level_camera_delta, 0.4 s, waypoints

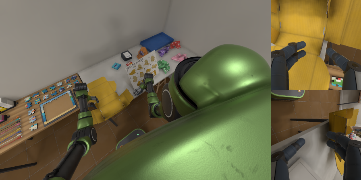R 14 873 458, -64 62 -45, -51 -79 -35, 49, tips 0 -34 145, 12 32 146, -12 32 146. L -381 800 319, 30 95 5, -77 27 -58, 46, tips 0 33 146, 12 -31 147, -12 -31 147. Base. Camera 925, 0 86 50, 100 0 0

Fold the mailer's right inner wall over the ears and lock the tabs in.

R500500500500500500501t500501500i500500500m500500500 L497552500497500498501t500500501i500500500m500500500 B500500500
